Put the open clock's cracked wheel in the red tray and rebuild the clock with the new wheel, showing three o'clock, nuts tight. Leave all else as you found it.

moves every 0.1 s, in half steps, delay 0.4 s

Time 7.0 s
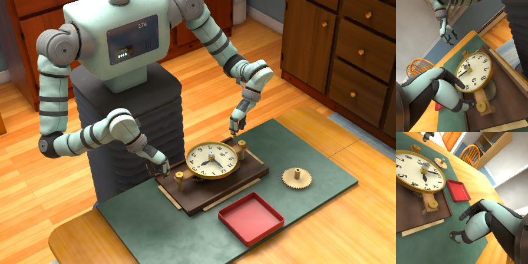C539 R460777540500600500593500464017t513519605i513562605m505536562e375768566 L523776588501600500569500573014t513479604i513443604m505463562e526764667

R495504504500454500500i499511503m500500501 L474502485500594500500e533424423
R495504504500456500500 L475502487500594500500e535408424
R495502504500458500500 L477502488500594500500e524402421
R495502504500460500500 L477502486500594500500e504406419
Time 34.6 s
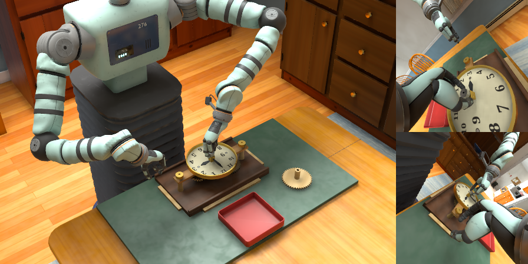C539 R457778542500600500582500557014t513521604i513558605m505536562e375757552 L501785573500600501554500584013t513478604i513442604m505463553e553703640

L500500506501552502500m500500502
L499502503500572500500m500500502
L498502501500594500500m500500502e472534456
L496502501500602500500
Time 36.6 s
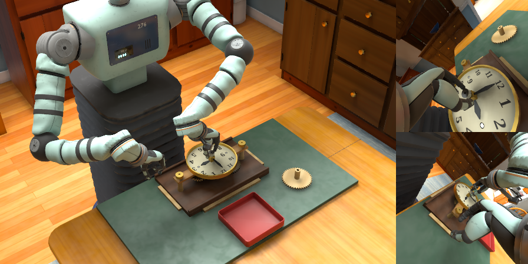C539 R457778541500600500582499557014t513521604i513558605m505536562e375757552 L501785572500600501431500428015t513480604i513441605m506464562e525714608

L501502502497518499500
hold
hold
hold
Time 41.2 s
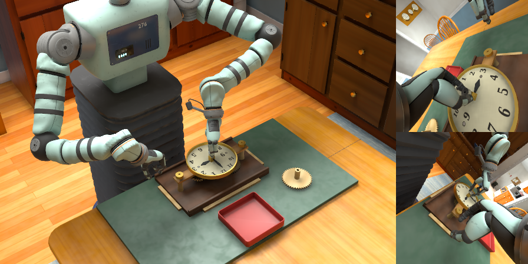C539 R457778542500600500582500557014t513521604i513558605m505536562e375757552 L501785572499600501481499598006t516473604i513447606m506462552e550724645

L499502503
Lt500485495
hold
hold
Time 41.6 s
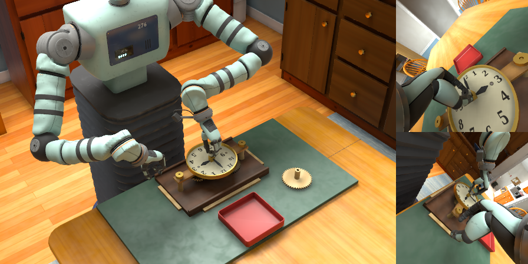C539 R457778541500600500582499557014t513521604i513558605m505536562e375757552 L501784572499600500432499574007t516474604i513448605m506462552e543732637

L498502501
L498502501500498500500t499486495i503516494
hold
L498502501500500500500
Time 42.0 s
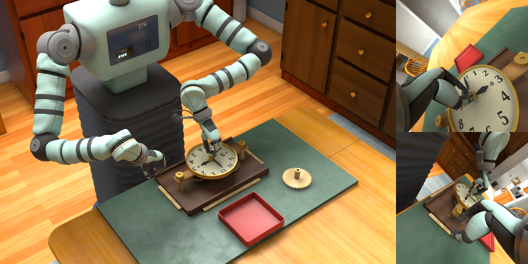C539 R457778542500600500582500557014t513521604i513558605m505536562e375757552 L501785572500600500432500574007t516474604i513448605m506462552e543733637

hold
R501502502500496500500 L499500503
R509500508500482500500 L499490503t502487496i502514495
R517500514500464500500 L501478502
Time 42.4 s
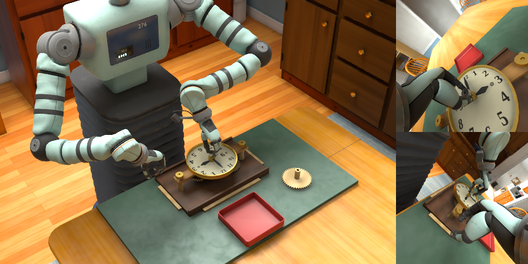C539 R457778542500600500582500557014t513521604i513558605m505536562e375757552 L501785572500600500432500573007t514474604i513448605m506462552e543733636

R527498521498442501500e560474471 L509464510500504500500t501488497i501513496
R538496528500422500500e584466466 L521460521500508500500
R546496532500412500500e596456466 L546480540500516500500t500488497
R546496534500410500500e600450473 L569506560500524500500
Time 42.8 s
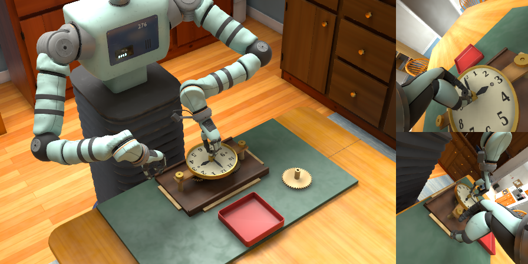C539 R458778542500600501578499562014t513521604i513558605m505536562e377756551 L501783572500600500432500573007t513474604i513448605m506462552e543732636

R546494534500410500500e603444482 L578516568500528500500i502512496
R544494534497410499500e604438491 L578518568500528500500
R544496532497410499500e602422491 L578520568500528500500
R541496531500410500500e603408495 L575522567500528500500
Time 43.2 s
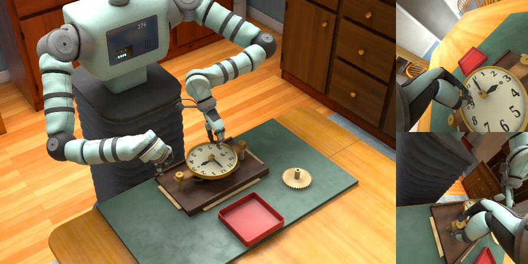C539 R466777547500600501533499594014t513521604i513558605m505536562e393750545 L506777577500600500437500578007t514475604i513448605m506462552e549727643

R541496529500412500500e600410513 L572528563500526500500
R542496529499410498500e598416532 L569536560500526500500
R541496531499410498500e593422544 L564548558500526500500
R541496531500410500500e584432555 L561558554501524502500
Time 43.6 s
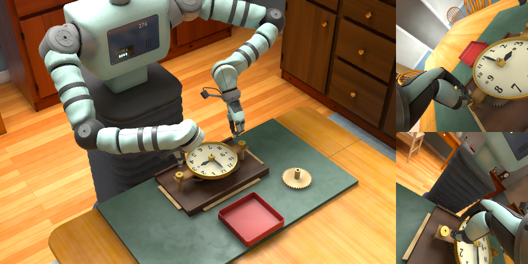C539 R476776555500600500464500593014t513521604i513558605m505536562e416737543 L524780592500600500455500590007t514475604i513448605m506462552e557717670

R541496529499410498500e573448559 L560562552501522502500
R541496529499410498500e556460560 L555562550500520500500
R541498531499410498500e545474557 L539562536500516500500
R539502530500412500500e534486548 L519562521500510500500
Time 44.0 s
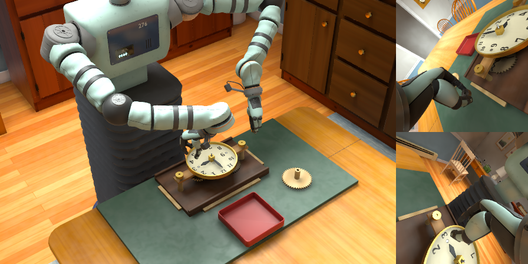C539 R486775561500600500412500548014t513521604i513558605m505536562e438719549 L540788605501600500475500597007t514475604i513448605m506462552e556708688

R531524524500428500500e523506539 L507546508
R522546516499450498500e510528532 L499528503
R509552510499474498500e503536524 L496514499
R499550504e500534519
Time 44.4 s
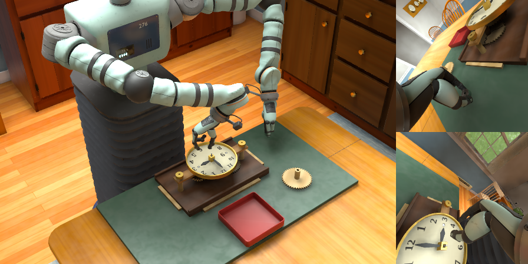C539 R496774568500600500402500480014t513521604i513558605m505536562e451711562 L553802616500600500490500599007t514475604i513448605m506462552e556709691

R498540501e498524515
R498526501501500497500
R498514501
R498504501500500500500
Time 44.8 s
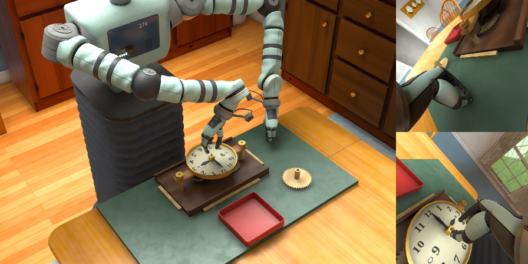C539 R502782572499600500418499443014t513521604i513558605m505536562e453717570 L554809617500600500491500600007t514475604i513448605m506462552e555714690

hold
hold
R497502499
hold
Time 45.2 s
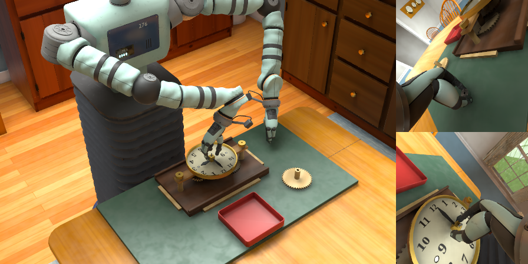C539 R502788572500600500418500442014t513521604i513558605m505536562e453722572 L554809617500600500491500600007t513475604i513448605m506462552e555714690

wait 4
R497502499
Lt500489497
hold
hold
hold
Le494510514
Le489522524
Le486526529
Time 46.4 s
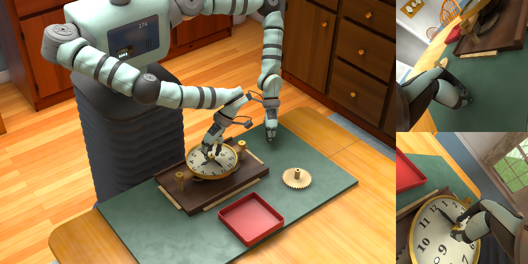C539 R501788572500600500418500442014t513521604i513558605m505536562e453722572 L554809617500600500491500600007t513475604i513448605m506462552e555714690

Le484530530
Le478536532
Le473544534
Le466554533
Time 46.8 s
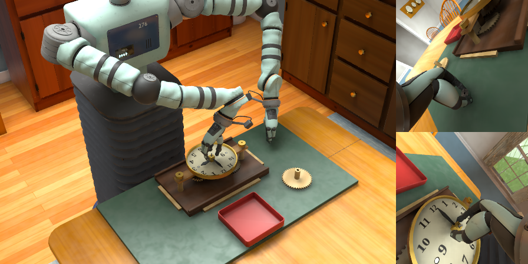C539 R501788572500600500418500442014t513521604i513558605m505536562e453722572 L554809617500600500491500600007t513475604i513448605m506462552e554717693

L497504499e460562533
R497500499 Le451570530
Le441578525
Le434582516
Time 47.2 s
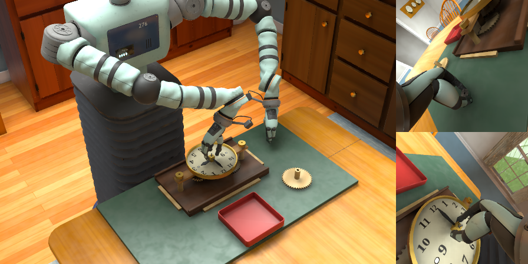C539 R502788572500600500418500442014t513521604i513558605m505536562e453721572 L554809617500600500491500600007t513475604i513448605m506462552e549726700

Le454554508
L498502501
hold
hold
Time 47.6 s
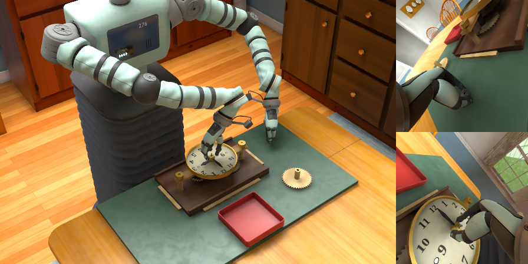C539 R501787572500600500418500442014t513521604i513558605m505536562e453721572 L554809617500600500491500600007t513475605i513448605m506462552e538741706

hold
hold
hold
hold
hold
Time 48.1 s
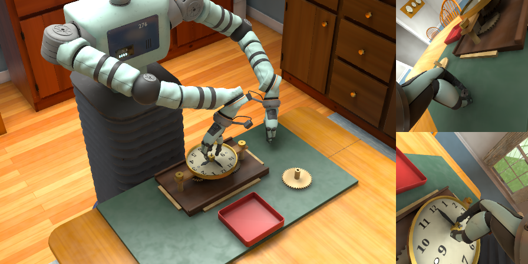C539 R501787571500600500418500442014t513521604i513558605m505536562e453722572 L554809617500600500491500600007t513475604i513448605m506462552e532749707

R498502501t500504500i500497500 Lt500492498i501507498
Rt500505500i500495500 Lt500498500i500502500
Lt500501500i500499500
Rt500504500i500495500 Lt500502500i500499500
Rt499504500i500495500 Lt500502500i500498500
Lt500503500i500497500
Rt500503499i500496499 Lt500505500i500493500m500500502
Rt501507498i501492497m500500498 Lt500506500i500492500m500502504
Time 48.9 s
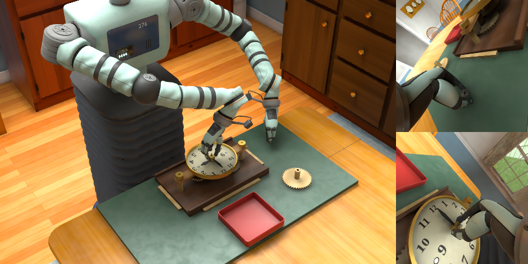C539 R501787572500600500418500442007t513525604i513553605m505536562e453722572 L554809617500600500491500600009t513476605i513447605m506462552e532749707

Rt501511496i502488495m500500497 Lt500506500i500492500m500502506
Lt500505500m500501506
R498498501t501512496i502488496m500500497 Lt500504500i499495500m500500505
R498488501 Li499495500m500500504
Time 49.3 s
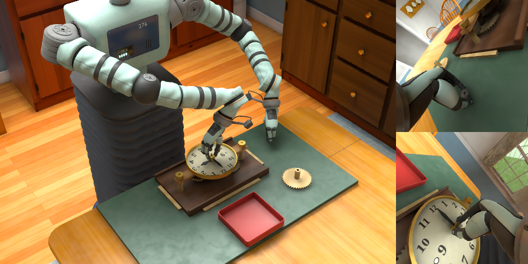C539 R501787572500600500418500442005t513526605i513552606m505536562e453722572 L554809617500600500491500600013t513478604i513444605m506462553e532749707

R498474501m500500497 L498494501t500498500i500499500
R498454501 L497476499t501492499i501506500m499500500
R494444494500510500500 L495454497t501487498i501512499m500500497
R487458477500540500500m500500497 L491434497t500501500i500499500m500500499
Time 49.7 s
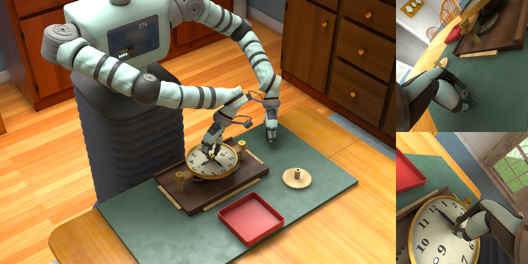C539 R501787572500600500418500442004t513527604i513551605m505537559e453721571 L554809617500600500491500600019t513482604i513439605m506464560e532749707

R480478464500568500500 L479424488500496500500i499498501m500500502
R476496455500584500500 L458428467500488500500m500500502
R474510451500590500500 L438438450500484500500t500503501e509514468
R474514450500590500500t502512497m500501499 L430444442500482500500m500499501
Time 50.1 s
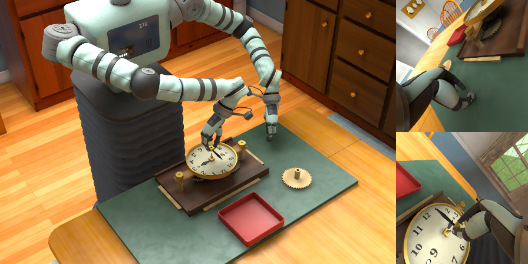C539 R501777570500600500414500449004t513527604i513551605m505537556e453714567 L554802617500600500491500600008t513474603i513445604m505464560e534746708

R474516450500590500500e475520472 L427450439500480500500
R474516451500590500500e463530461 L422458438500478500500
R472516452500590500500e455530449 L419466435498478501500
R472516452500590500500e444524442 L418474433498478501500
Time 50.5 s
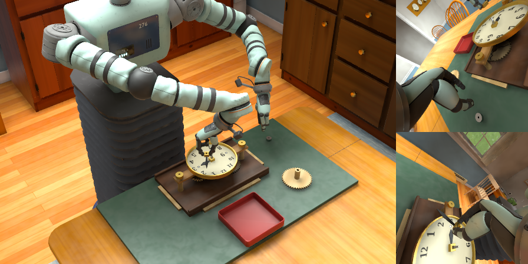C539 R496776560500600500401500511004t513527604i513551605m506537554e452711564 L544787609500600501482499598016t513481604i513440606m505464562e537744706

R472516452500590500500e432524442 L418482433501476502500
R472518452500592500500e421528441 L417484434501476502500
R472518452499592498500e413528441 L417484434500478500500
R474520451499590498500e406520448 L418490433499478498500
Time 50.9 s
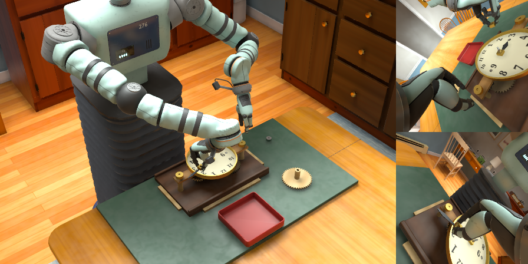C539 R491779549500600500432500573004t513527604i513551605m506538553e444718555 L527777594500600500466500594017t513481605i512440606m505463563e537753688

R474520451499590498500 L428506443500480500500
R475520453500590500500 L454542468500488500500
R475520453500590500500 L482568489
R476520455499592498500 L498570501
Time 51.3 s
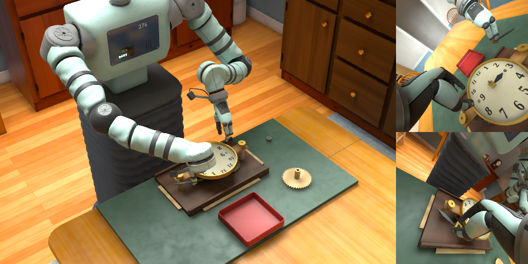C539 R486783538500600500496500600004t513527604i513551605m506538553e427725542 L509773579500600500450500586017t513481605i512440606m505463563e528762663

R477520455499592498500 L503556503
R477520455500590500500e425490488 L501538502
R477528459499584498500e441486491 L501524502
R482548468499566498500 L501512502
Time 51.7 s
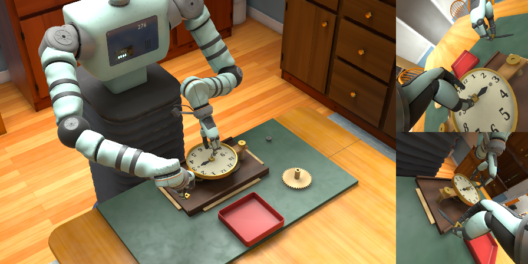C539 R480787526499600500562500578004t513527604i513551605m506538553e406729534 L500783572500600501443500582017t513481605i513441606m505463563e520766653

R490564480500544500500
R496572493498522501500
R500566500
R501548504
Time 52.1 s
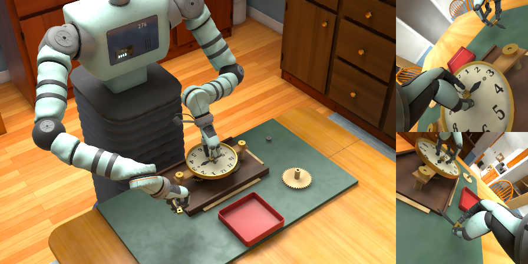C539 R475793516500600500597500523004t513527604i513551605m506538553e388729532 L501790572500600500443500582017t513481605i512441606m505463563e521765656

R499528504
R499514504
hold
Li501500499
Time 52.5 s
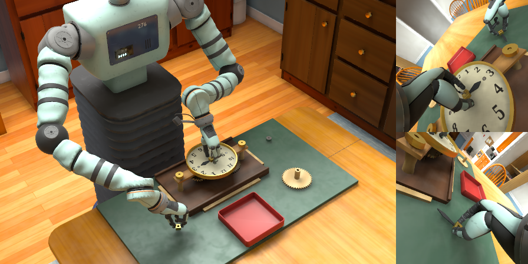C539 R474807514500600500600500508004t513527604i513551605m506538553e389735535 L501790572500600500443500582017t513481605i512441606m505463563e521765656

hold
hold
hold
Rt500512496m500500499 Li499500501
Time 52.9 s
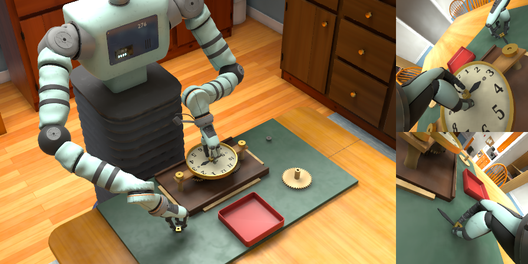C539 R474809514500600500600500509004t513527604i513551605m506538553e390737536 L500790572500600500443500582017t513481605i512440606m505463563e521765656

hold
hold
R503502501
hold
hold
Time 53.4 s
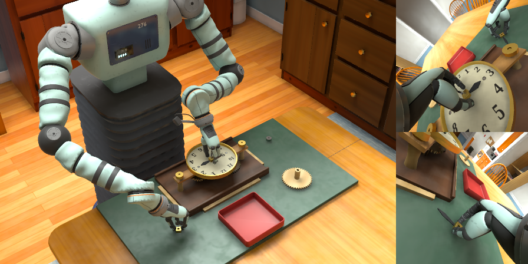C539 R474809514500600500600500509004t513527604i513551605m506538553e390737536 L501790572500600500443500582017t513481605i513440605m505463563e521765656

Rt501511497i502489497 Lt500498500i500502500
Rt501505499i501495499 Lt500492500i500506500
Rt500499500i500501500 Lt500489500
Rt500499500 Lt500495500i501507500
Rt500499500i500502500 Lt500495500i501507500
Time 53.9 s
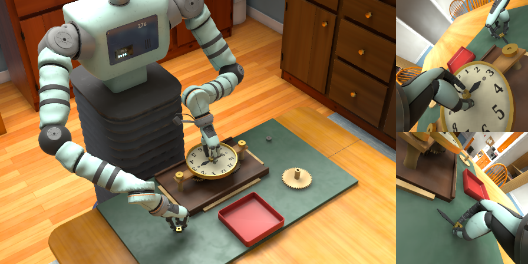C539 R474809514500600500600500509004t513527604i513551605m506538552e390737536 L500790572500600500443500582017t513481605i513441606m505463563e521765656

Rt500498500i500502500 Lt500496498i501506498m500500499
Rt500496500i500504500 Lt501489496i502511496m500500497
Rt500495500i499505500m500499504 Lt501484494i502516494
Rt500497500m500499505 Li502515494m500500497
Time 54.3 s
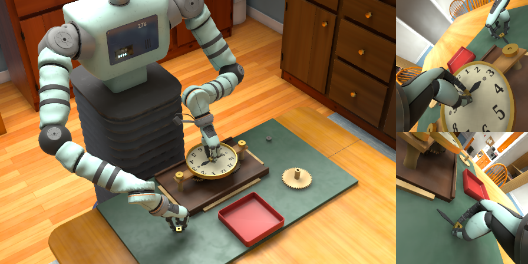C539 R474809514500600500600500509007t512525605i513552606m506538552e390737536 L501790572500600500443500582007t513474605i513446606m505463563e521765656

Rm500500505 Lm500500497
Ri500501500m500500502
Rm500499504 Lt502484495m500500497
R501500502
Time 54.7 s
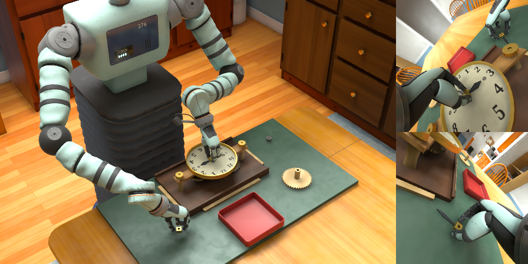C539 R474809514500600500600500509013t512521605i513557606m506537554e390737536 L501790572500600500443500582004t513472604i513449605m505463560e521765656

R501488502 L499494503
R499470503m500500502 L499482503m500500498
R502450512500496500500 L500462500e498498482
R506436525500488500500m500501501 L501442502e494498475
R512440545500478500500 L508432506m500500498e490498476
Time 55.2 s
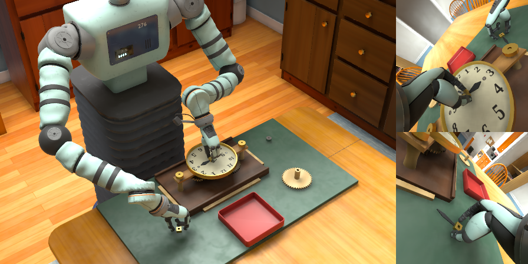C539 R475809514500600500600500509014t512521605i513558606m506536560e390737536 L501790572500600500443500582004t513472604i513449605m506463556e521765656

R516454564502472499500m500501501 L519432513e494498481
R519464574502468499500 L543458531500498500500e516494512
R521466575501466502500 L573494546
R523464574501464502500 L588512554
